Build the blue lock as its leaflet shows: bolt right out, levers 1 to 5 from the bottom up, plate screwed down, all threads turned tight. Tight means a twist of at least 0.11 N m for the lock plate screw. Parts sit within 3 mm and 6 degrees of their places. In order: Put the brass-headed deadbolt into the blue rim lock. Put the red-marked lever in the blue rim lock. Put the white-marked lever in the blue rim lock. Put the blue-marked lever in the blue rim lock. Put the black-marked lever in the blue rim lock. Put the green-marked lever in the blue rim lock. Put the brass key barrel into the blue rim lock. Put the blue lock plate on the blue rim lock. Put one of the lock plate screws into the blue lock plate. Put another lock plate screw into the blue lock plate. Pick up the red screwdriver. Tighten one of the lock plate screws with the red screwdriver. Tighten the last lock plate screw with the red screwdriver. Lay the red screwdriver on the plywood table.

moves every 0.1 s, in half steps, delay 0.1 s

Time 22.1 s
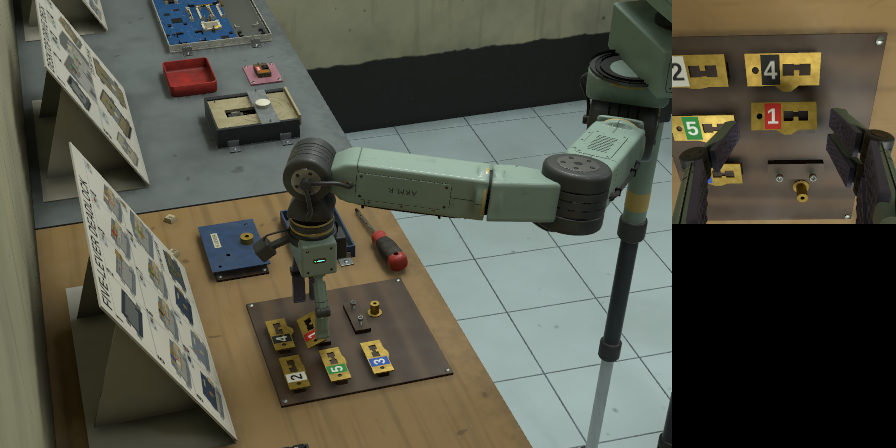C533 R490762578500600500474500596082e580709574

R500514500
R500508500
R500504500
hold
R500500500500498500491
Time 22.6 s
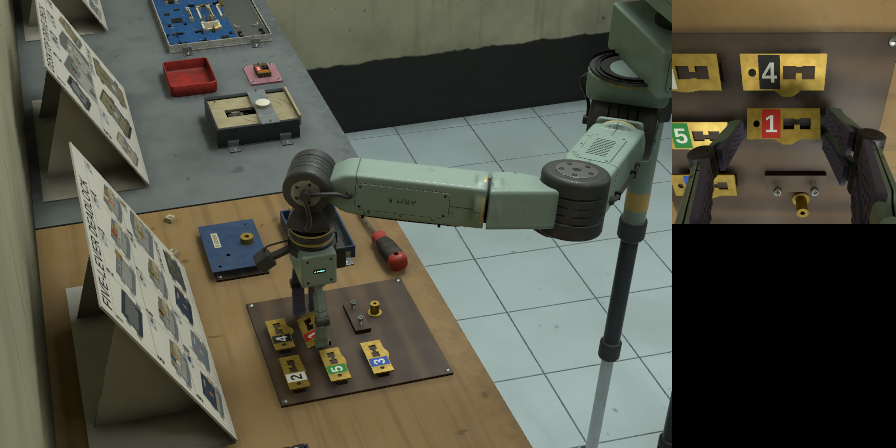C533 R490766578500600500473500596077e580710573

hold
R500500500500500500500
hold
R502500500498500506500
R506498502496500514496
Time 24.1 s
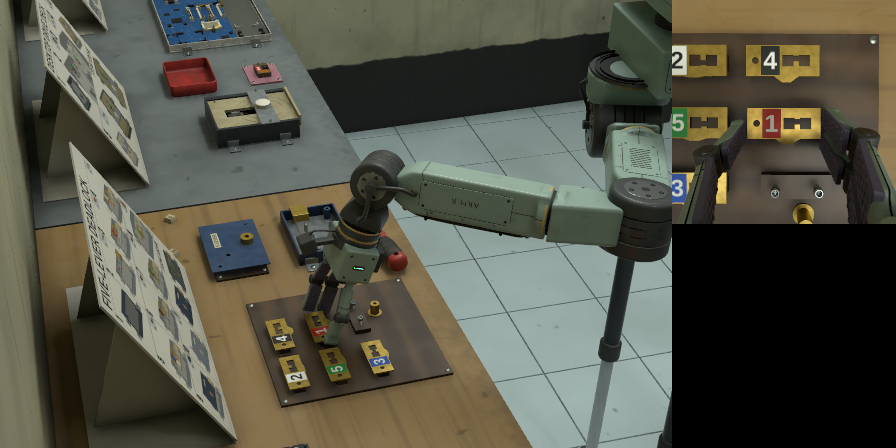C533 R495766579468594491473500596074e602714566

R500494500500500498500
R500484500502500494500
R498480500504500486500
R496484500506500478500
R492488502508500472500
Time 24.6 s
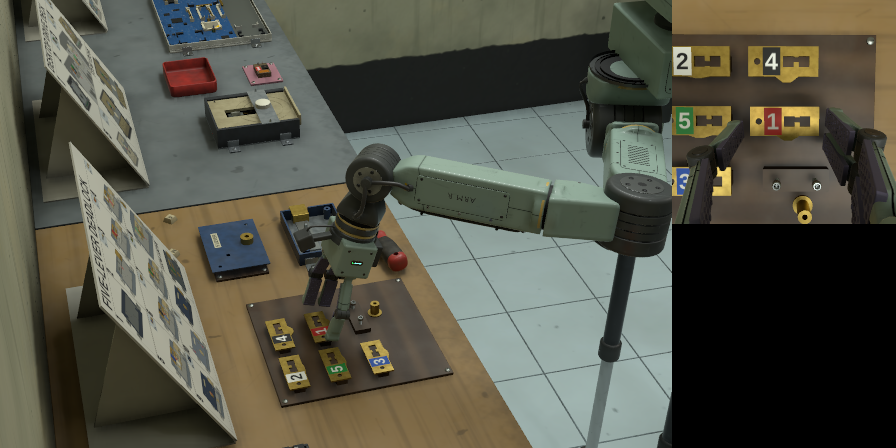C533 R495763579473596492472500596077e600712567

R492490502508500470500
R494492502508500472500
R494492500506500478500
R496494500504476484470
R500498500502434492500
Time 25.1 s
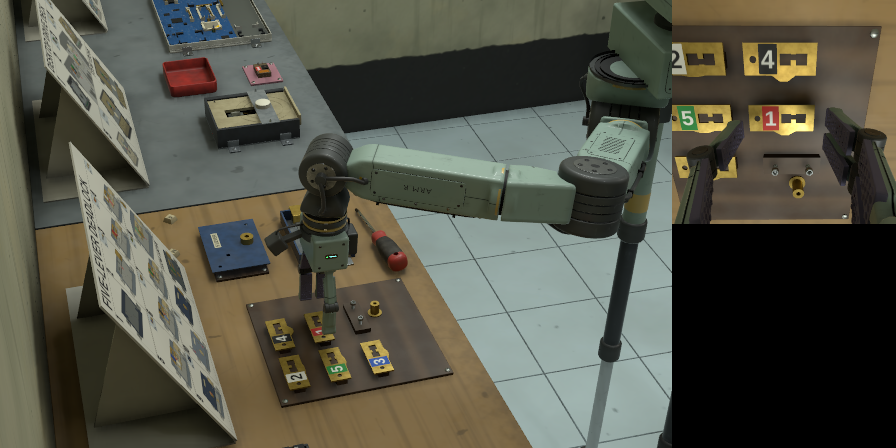C533 R493761580497600499473500596077e584708572

R500500500500404498500
R500500500498394502500
R500500500500394500500
R500500500500392500500
R500500500500392500500
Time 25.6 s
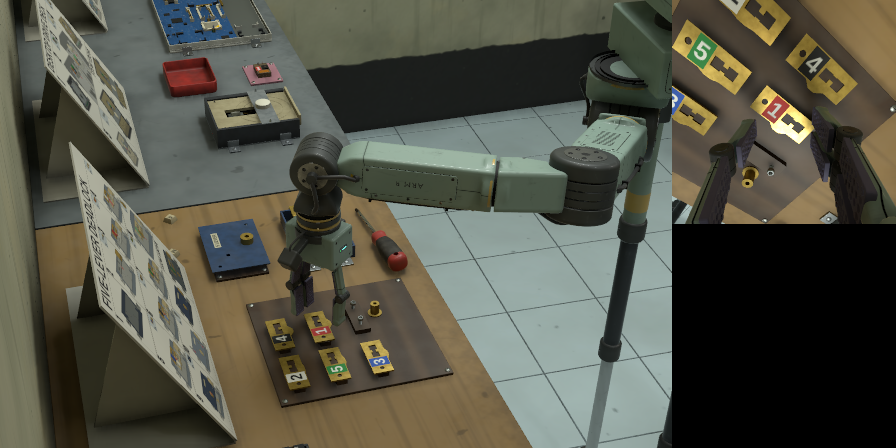C533 R493760580500600500412500548049e583704574

R500500500500394500500
R500500500500416500500
R500500500500458500500
hold
hold
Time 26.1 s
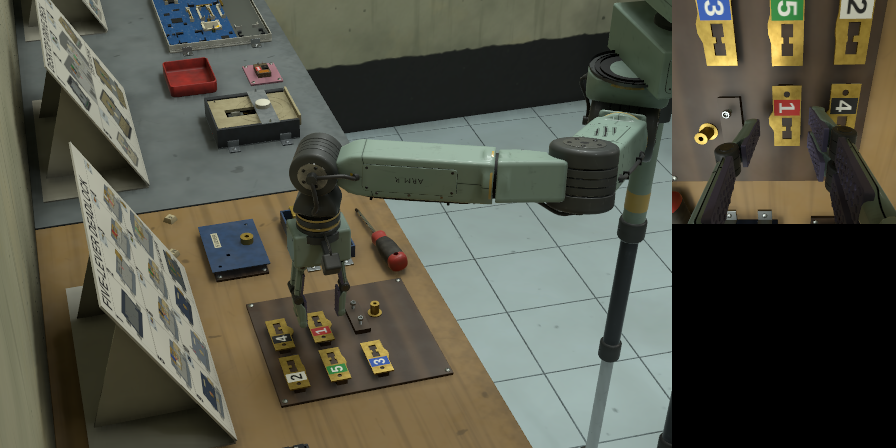C533 R493760580500600500404500473047e583701574

R498520500500500500496
R498538502500500500482
R498532502
R500510500
hold
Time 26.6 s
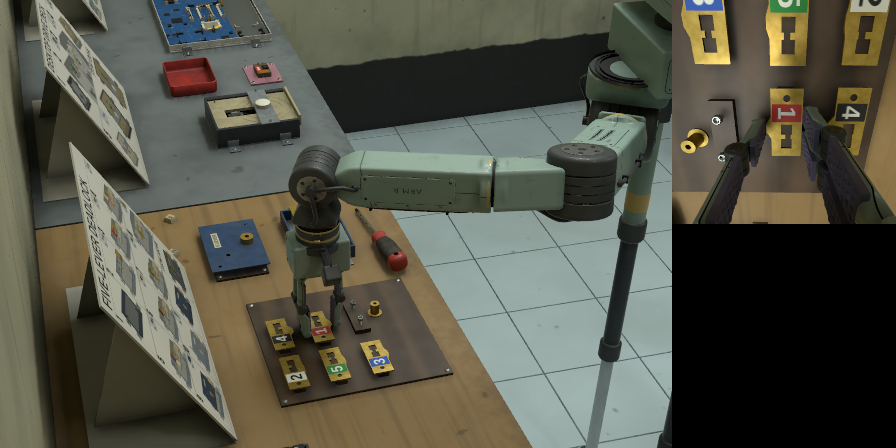C533 R492766580500600500404500472035e582703574

hold
R500502500
R500500500500500500492
R500488500
R500474502498500502500
R498464512494500512500
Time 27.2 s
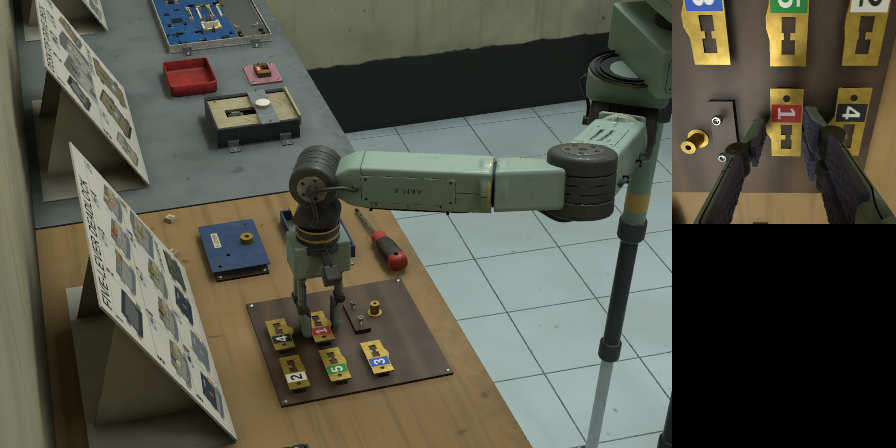C533 R492765580500600500404500472034e582703574

R496462528490500522500e536480492
R492466548486500528500
R491474570486500532500
R491480588490502530500
R491486598496502524500
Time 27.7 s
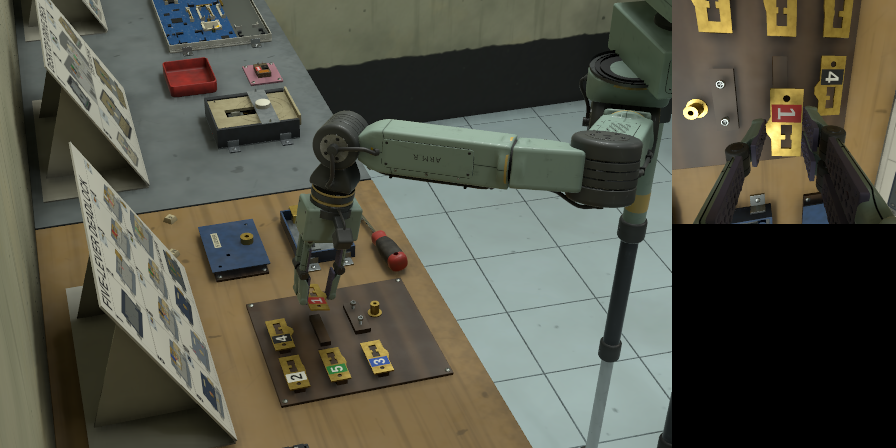C533 R491756590481598490406479473034e590697573

R491492600500500516500
R491496606504500508500e468496512
R491498604506502500500e448524510
R491502604508502494500e434530517
R493508602510502484500
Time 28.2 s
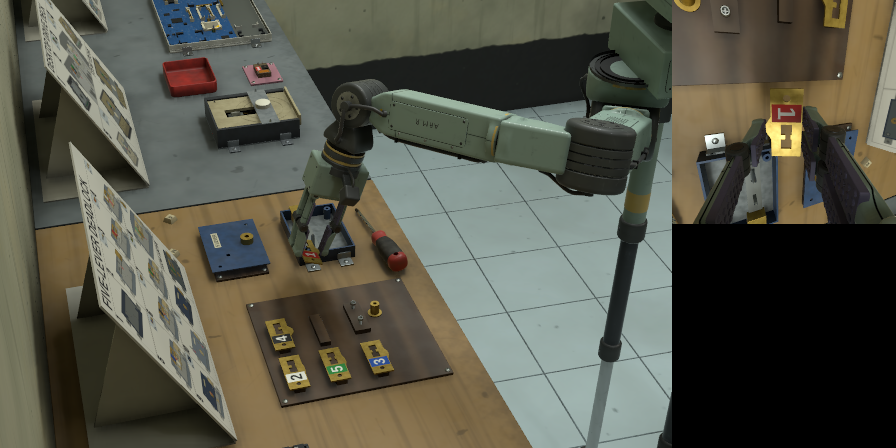C533 R489754616468594490409467474034e585695575

R495510602510500476500
R495514588510500470500
R497520570508500468500
R498522544506500472500
R500520524504500478500
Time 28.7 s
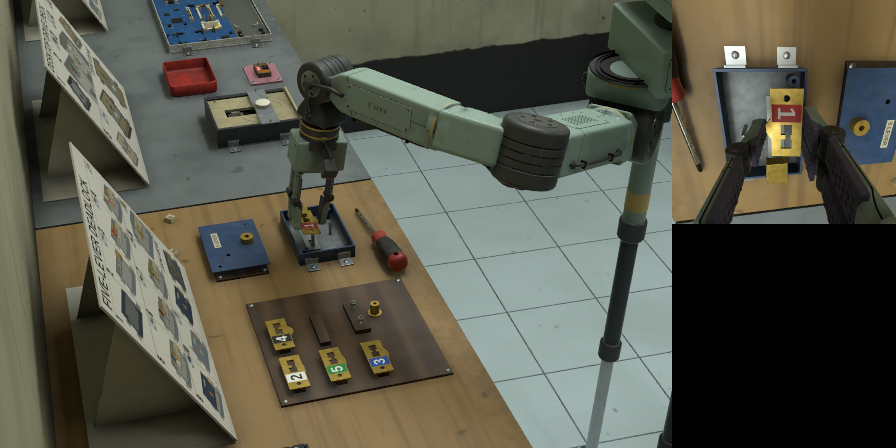C533 R487757640490599498404489472034e564698586

R500512510
hold
hold
hold
R500502500
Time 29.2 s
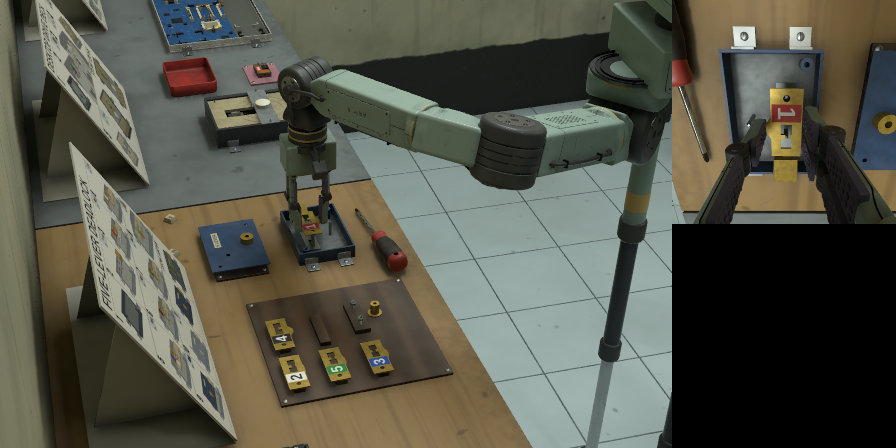C533 R487760644499600500404499472034e559700589

R500506500
R500510500
R500512500
R500516500
R500520500
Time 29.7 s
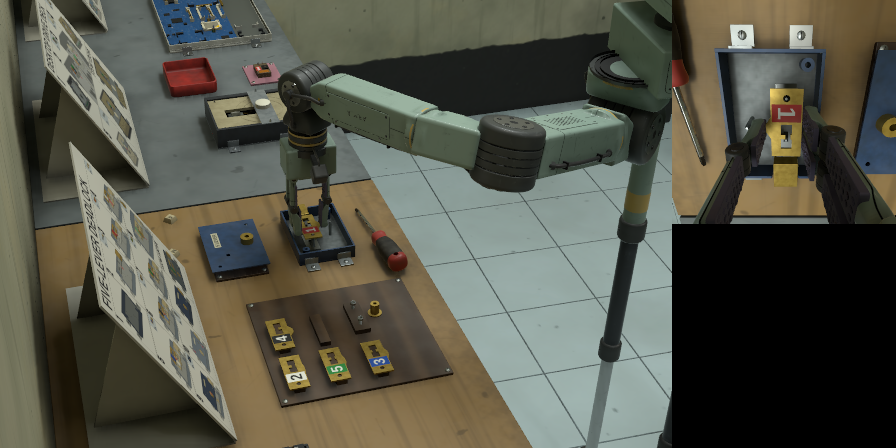C533 R487762644499600500404499472034e559701589

R500522500
R500520500
R500514500
R500508500500500498510
R500502500500500498504
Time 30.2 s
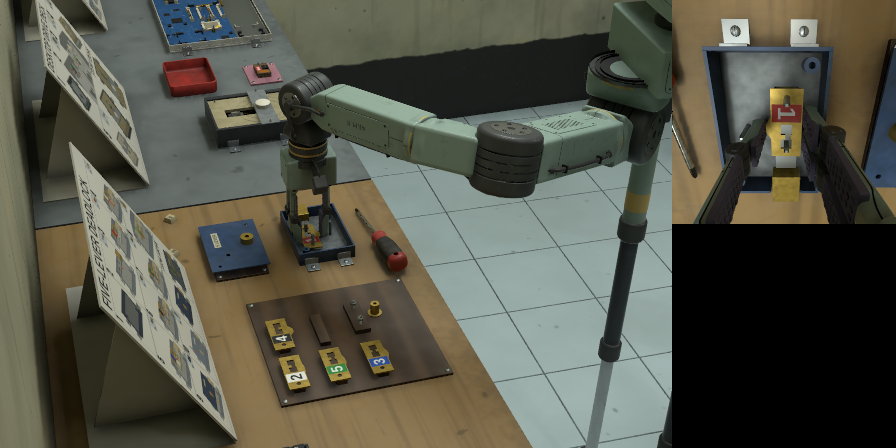C533 R487767644499600500404499472035e559703589

hold
hold
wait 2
R502472500
R500446496500500502512
R498442478498500516500
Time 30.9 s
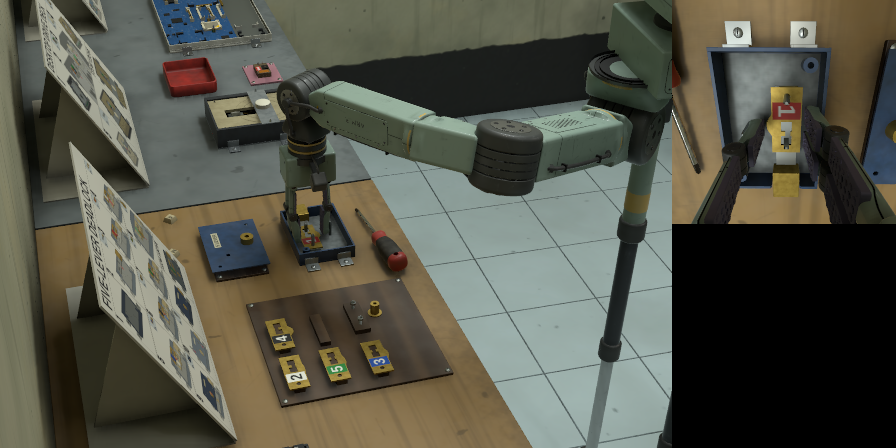C533 R487764644500600500404500472039e559702589

R496458454494500526500
R495470422492500532500e572486453
R493478402490500532500e580496449
R493486390490498526500e578504453
R493490388490498520500
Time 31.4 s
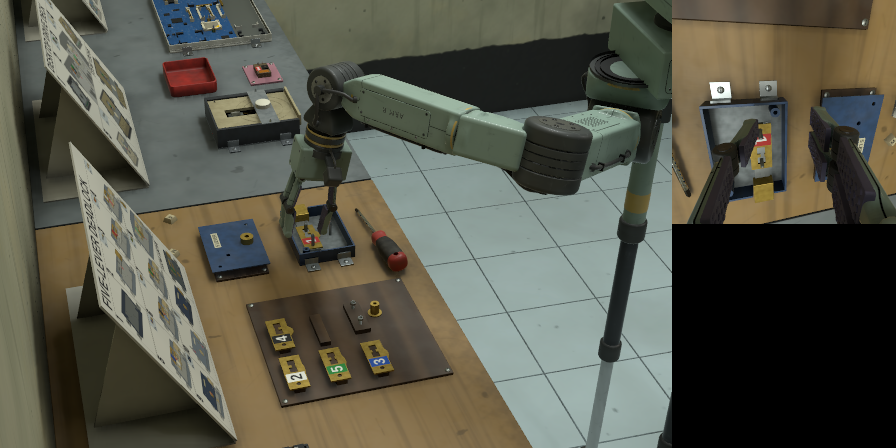C533 R486754626476597493407475473050e573697581

R495494390492500514500
R495496388492500508500
R497498390492500504500
R497500388492498500500
R497502390494498496500
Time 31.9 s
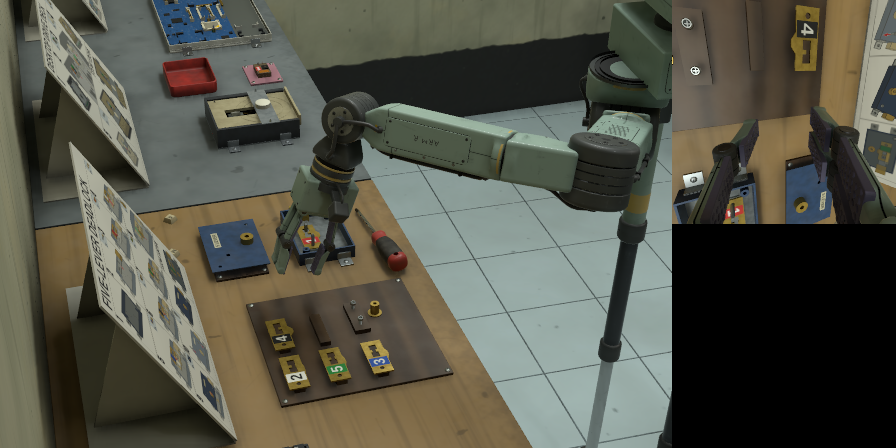C533 R485753593468594486410465475050e590699572

R495504390496498494500
R495506392498500492500
R497508392500500490500
R497510398502498486500
R497516408504498484500
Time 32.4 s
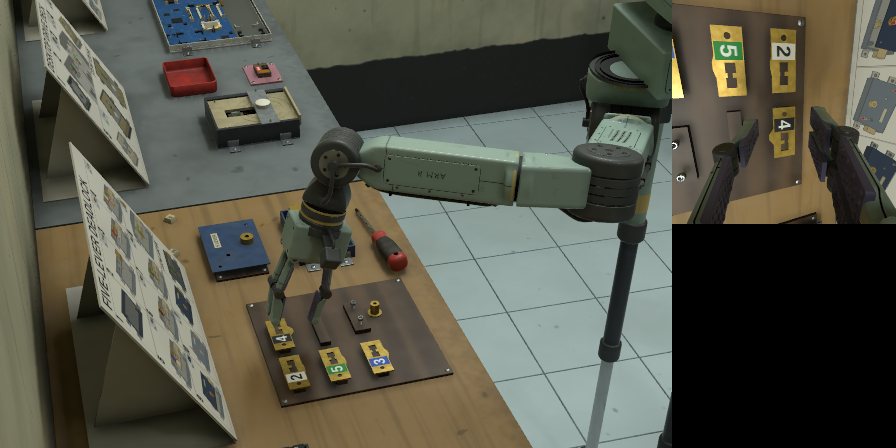C533 R484754567475596485408472475050e590702572

R499522428506500484500
R500526456506500486500
R500516480
R500506494
hold
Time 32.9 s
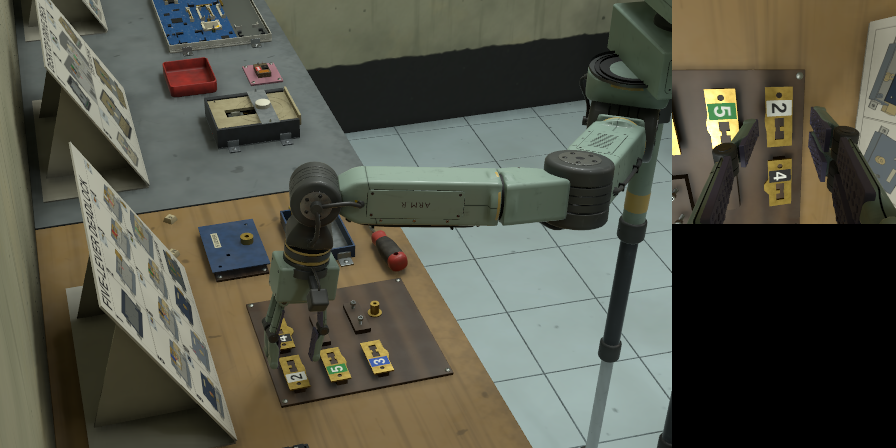C533 R484759553486598490405483473050e581706574

hold
R498508502504500494490
R498514502510500486500
R498520502514500482500
R500520500512500484500
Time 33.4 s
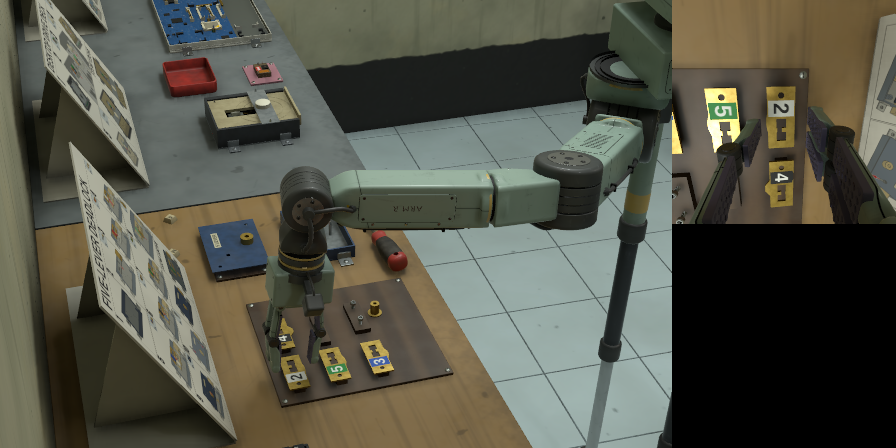C533 R484761554492599494404491473041e578707575

R500522500508500488500
R500522500504500492500
R500514500
R500504500
hold
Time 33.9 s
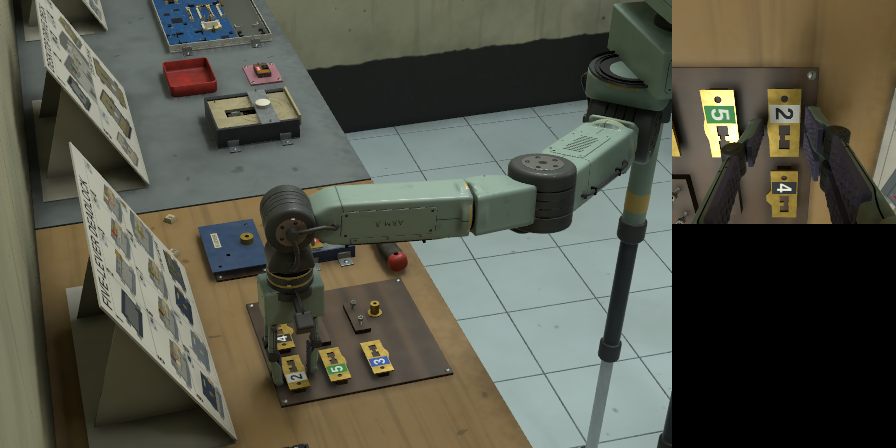C533 R484766554500600500404500473040e570711579

R500500500500500500486
hold
hold
hold
hold
hold
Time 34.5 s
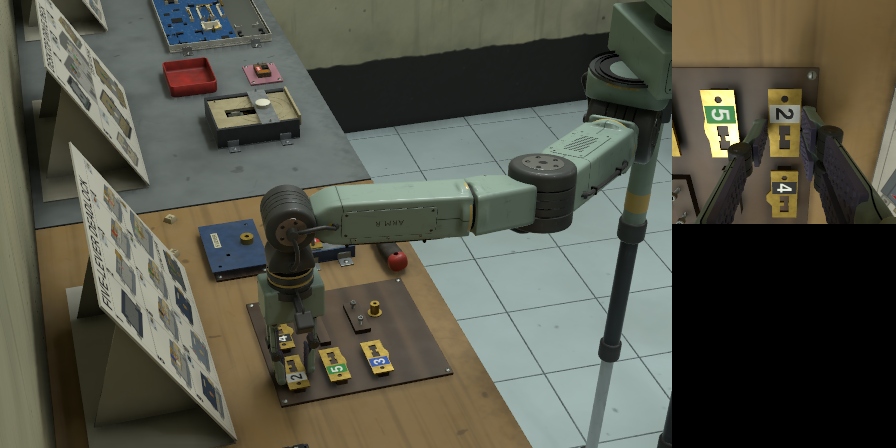C533 R484766554500600500404500473031e570711579

R500498500
R500486500500500500490
R500472502500500502500
R498462518492500512500
R500462540484500524500
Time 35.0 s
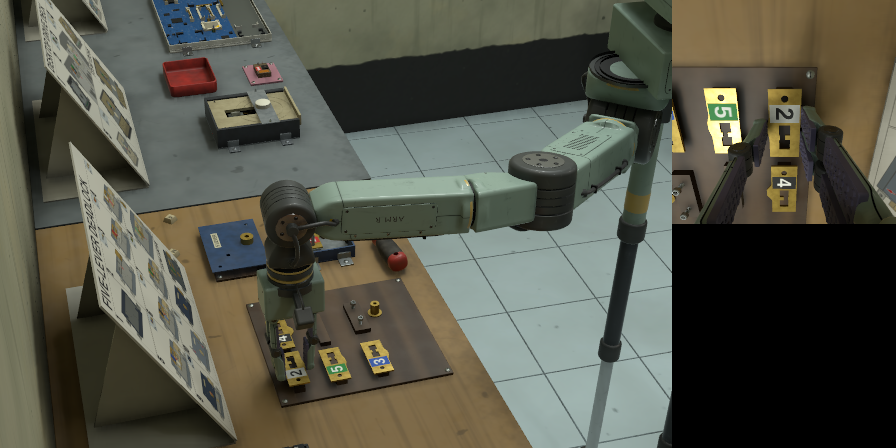C533 R483763554499600500404499473031e570709579

R501468572482500530500
R501474596486500530500
R501482612490500528500e554482484
R505488614494500522500
R503492616498502516500
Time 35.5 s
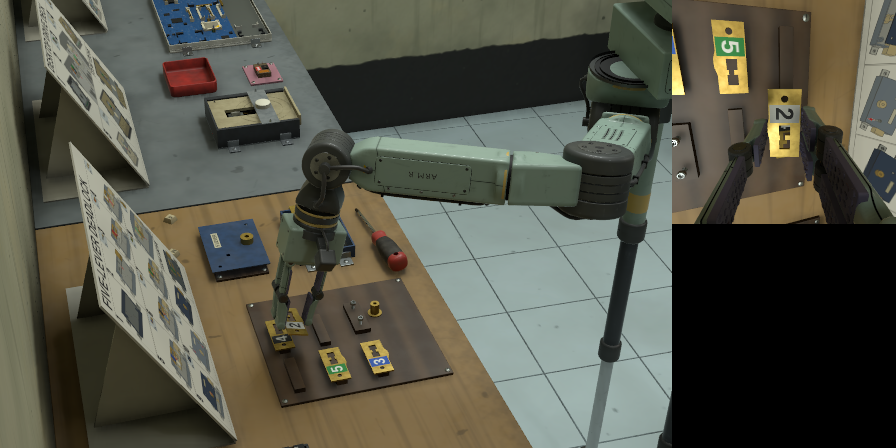C533 R484755573475596485407472474031e588702572

R503494614502502510500
R503498616506502504500
R503500614508502500500
R503502614510502494500
R505504616510500490500
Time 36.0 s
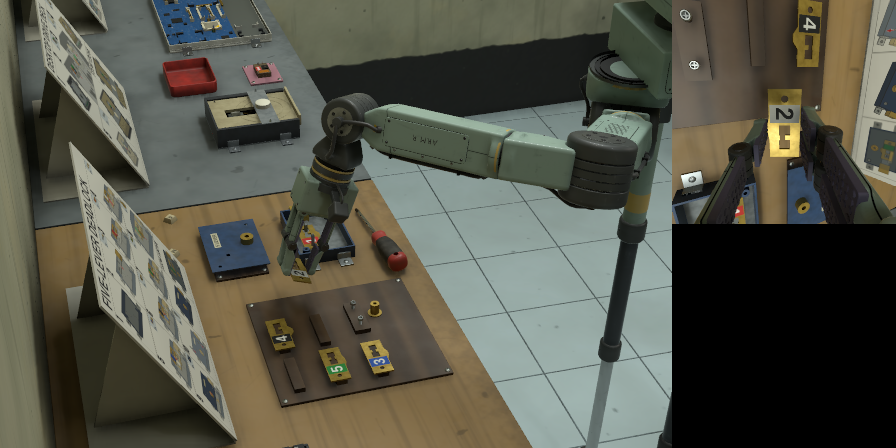C533 R484754604467594487410465475031e587698574

R505506614510500484500
R507508614510502478500
R507512606510500472500
R505518592510500470500
R505522564508500472500
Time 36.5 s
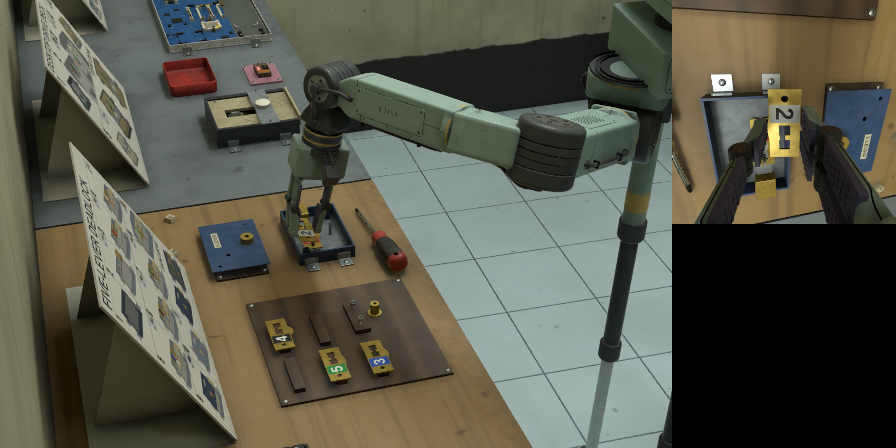C533 R486756634483598495405483473031e569696583

R504522540506500476500
R502514516504500486500
hold
hold
R500500500
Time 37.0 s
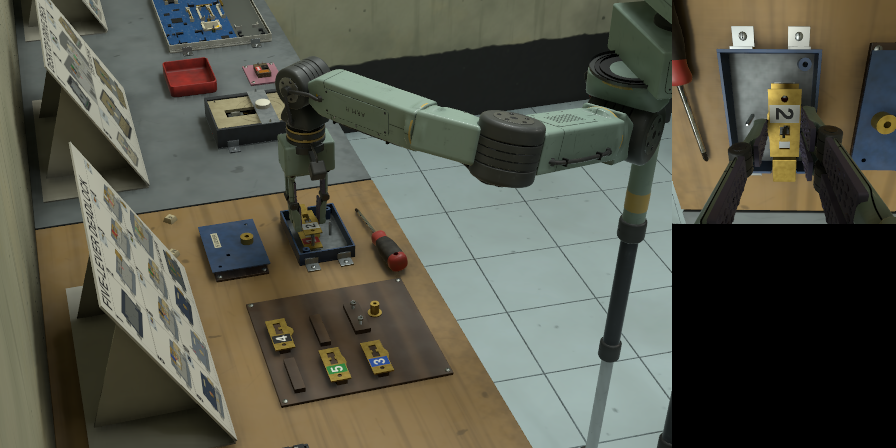C533 R487760643500600500404500472031e559699590

hold
R500504500
R500508500
R500510500
R500514500
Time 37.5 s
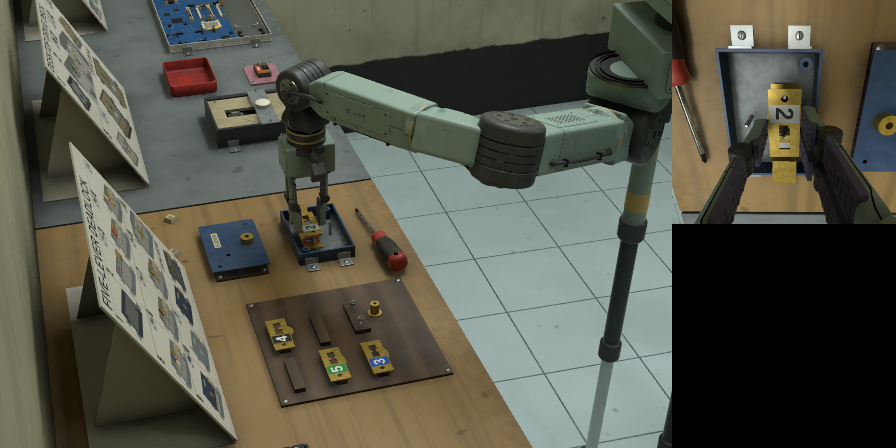C533 R487761644500600500404500472031e559700590

R500522500
R500528500
R500522500
R500510500500500500510
R500504500498500500504
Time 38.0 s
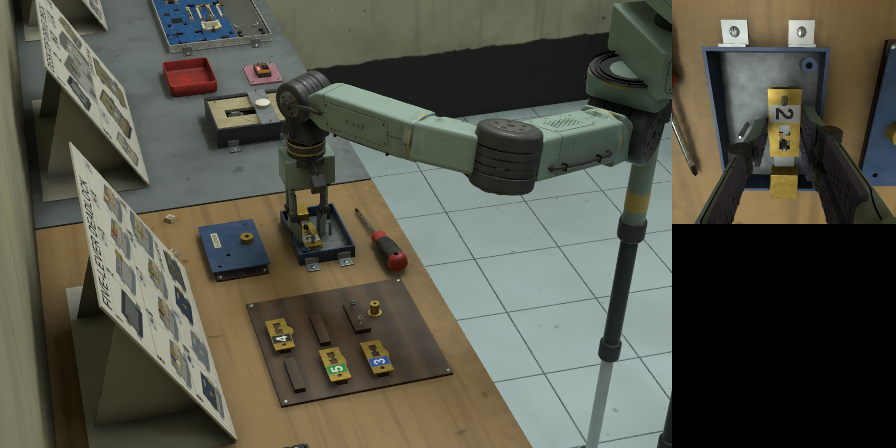C533 R486767643500600500404500472031e559702589

R500502500
R500500500500500500500
hold
hold
hold
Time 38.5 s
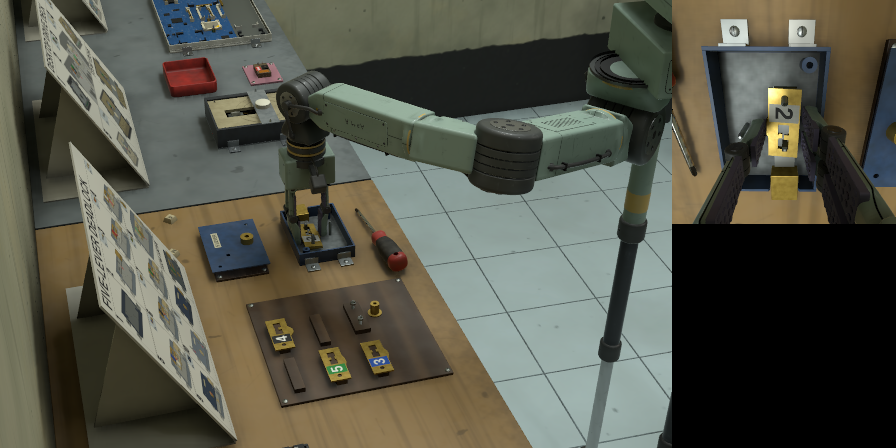C533 R487767644500600500404500472035e558702589

R500476500e502496500
R500452496500500502515
R504446480496500514500
R512456460494500526500
R521470432492500530500
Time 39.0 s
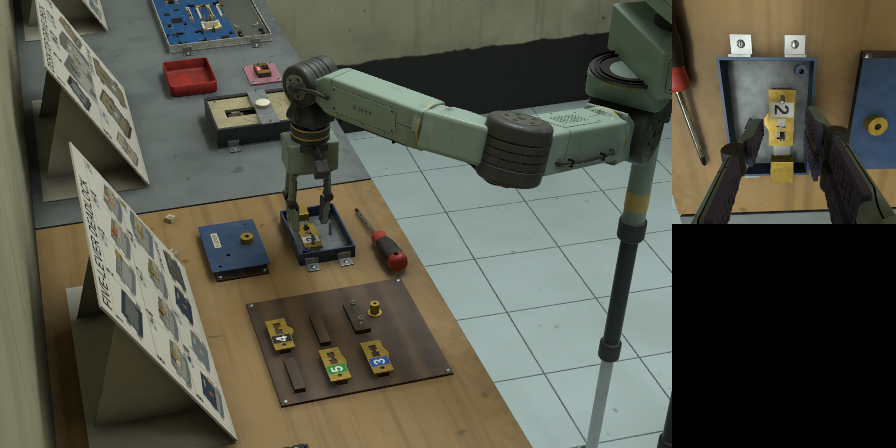C533 R487758641493600498404493472044e561699588

R527478412492500530500
R529486402492500524500
R531490398490500518500
R531494400490500512500
R531496402492500506500e578514469
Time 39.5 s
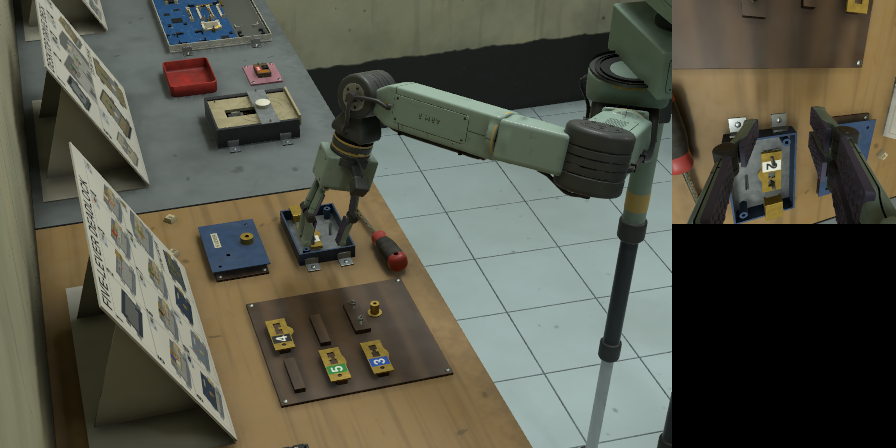C533 R495753617471595490408469474050e586695575

R533498400494498502500e568514477
R533502400494498498500
R533502402494498494500
R533504402494500492500
R533506398498500490500
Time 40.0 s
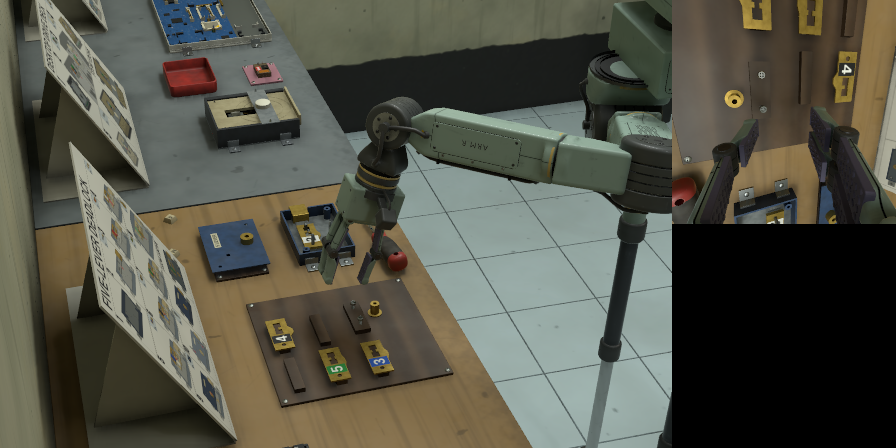C533 R504753590472595485408468475050e605698569

R533508402500498488500
R531510406502498486500
R529514416504500484500
R523522436506500484500
R518526456506500486500
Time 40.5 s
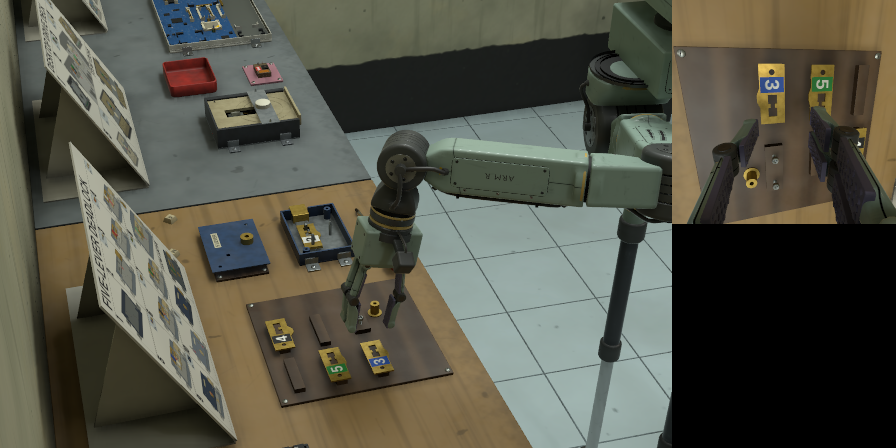C533 R512756566483598487405480474050e612700568

R508518478504500492500
hold
hold
hold
R500512500508500490492
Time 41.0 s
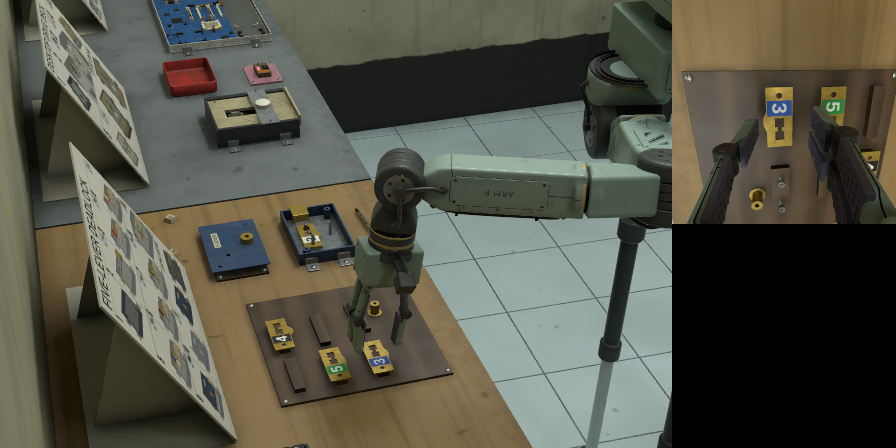C533 R514759562488599489405486474050e611702567

R500524502516500482500
R500532502516498484500
R500530500510498488500
R502518500
hold
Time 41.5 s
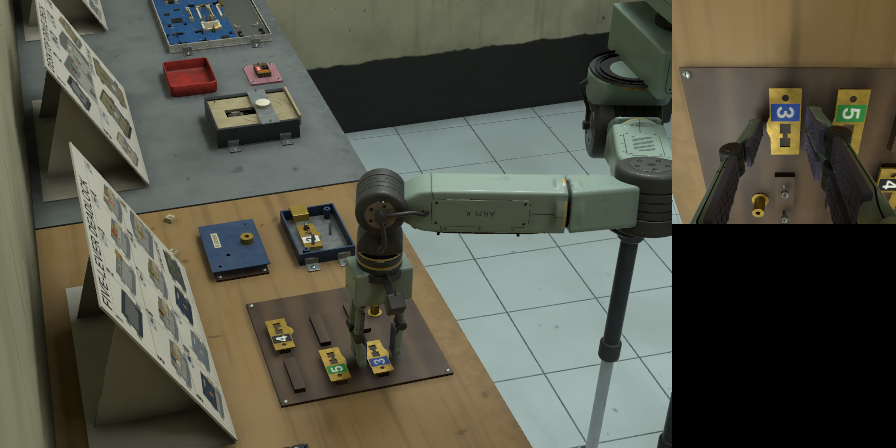C533 R514765562500600500404500472042e604705567

hold
R500500500500500500486
hold
hold
hold
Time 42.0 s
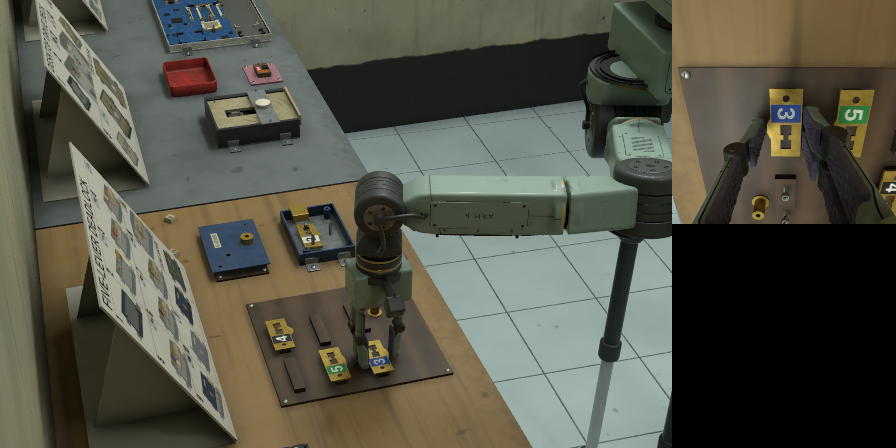C533 R514766562500600500404500472034e604706567

hold
hold
R500498500
R500486500500500500490
R498472502498500502500
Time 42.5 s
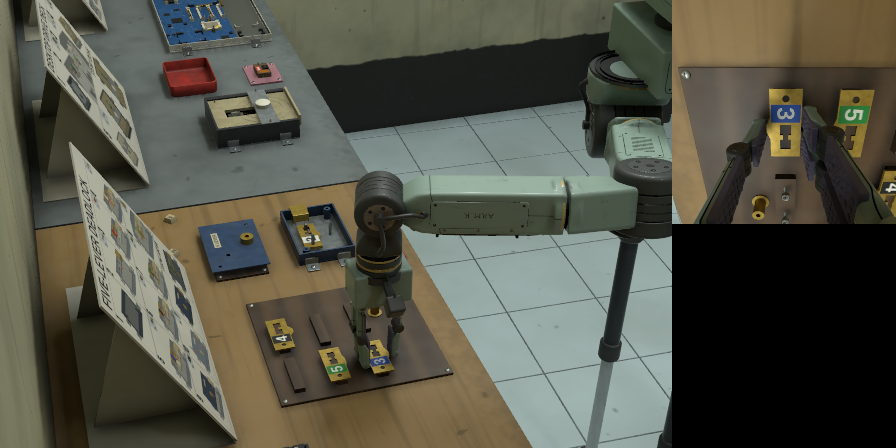C533 R514765562500600500404500472033e604706567

R492464518492500510500
R484462540486500520500
R477466566482500528500
R469474588484500530500e518486502
R465482600488502526500
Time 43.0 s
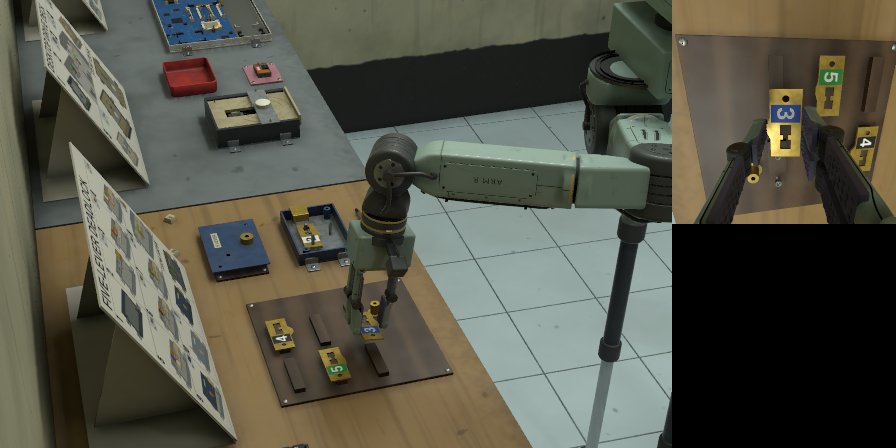C533 R510757572484598489405482473033e608700568

R463488602494502520500
R465492604498500514500
R465494606502500510500
R465498604506502506500
R467500602508502502500
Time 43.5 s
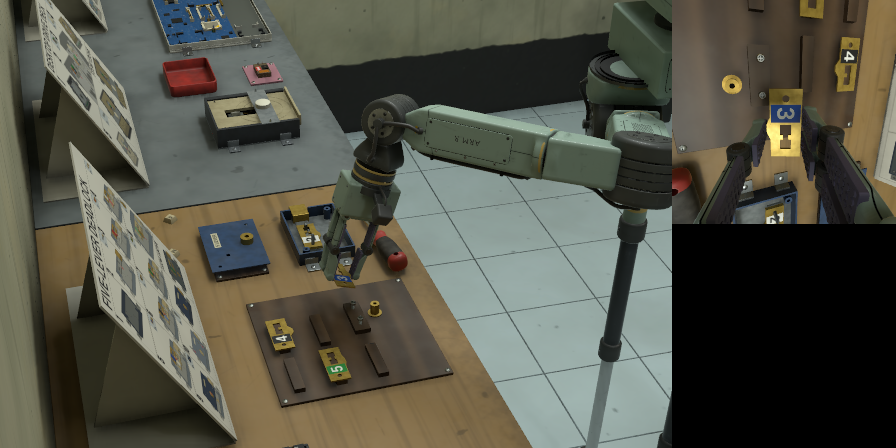C533 R500754600470594485409467475033e602697570

R467502602508502498500
R467504602510500492500
R467506604510500486500
R469508604510502480500
R473514596510502474500
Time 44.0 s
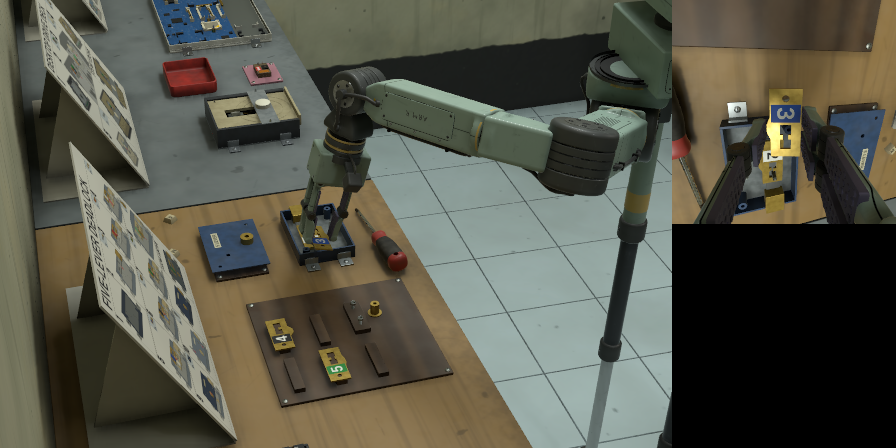C533 R491755627477597493407476473033e581695577

R477518584510500472500
R482522558508500474500
R492520532504500478500
R498514514
hold
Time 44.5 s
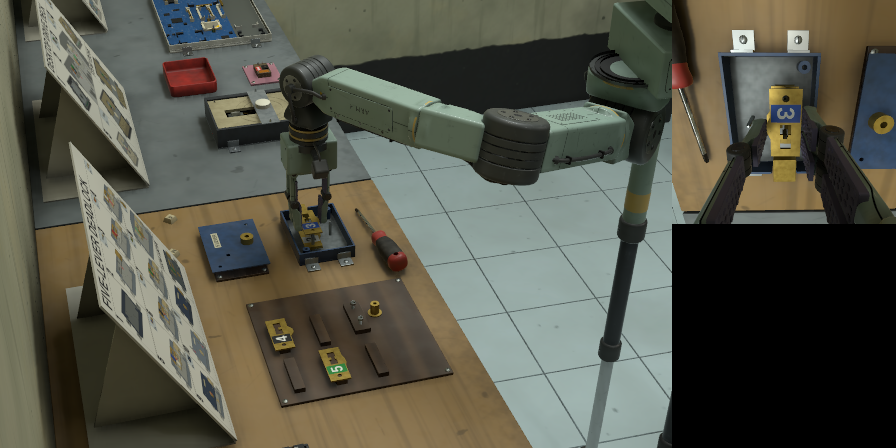C533 R487760643499600500404499472033e560698589

hold
hold
R498504500
R498508500500500498500
R500510500
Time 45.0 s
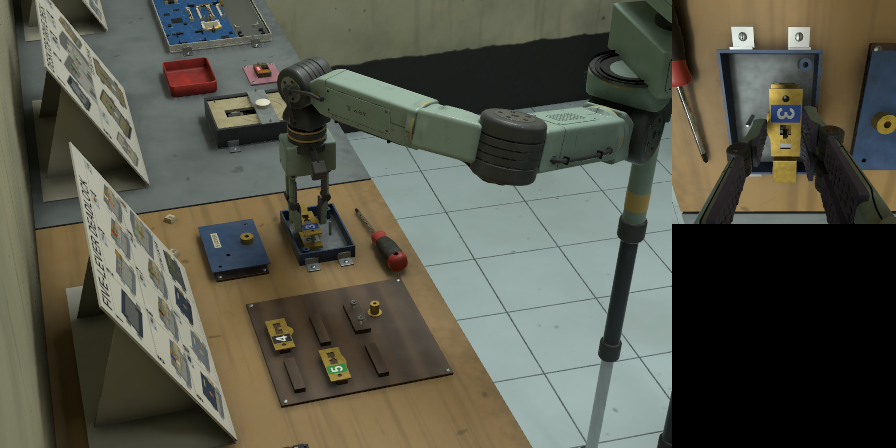C533 R487761644499600499404499473033e559699590

R500512500
R500520500
R500526500
R500520500
R500508500502500500510
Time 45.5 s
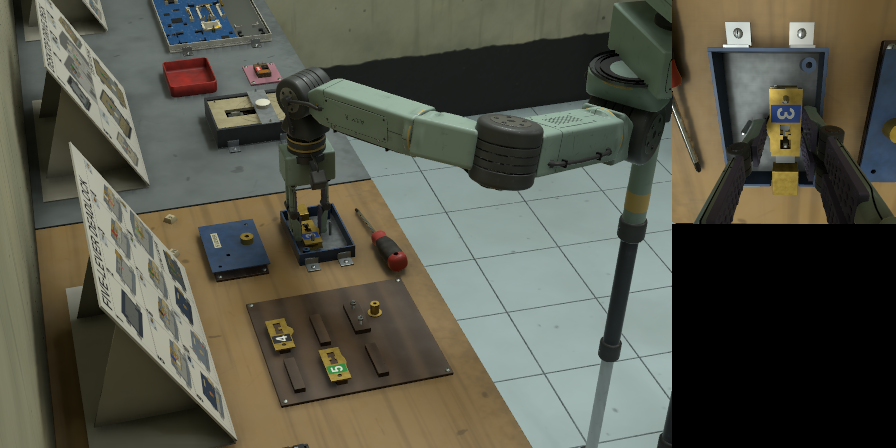C533 R487766644500600499404500472033e559701590

R500502500500500500504
hold
hold
hold
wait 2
R500478500
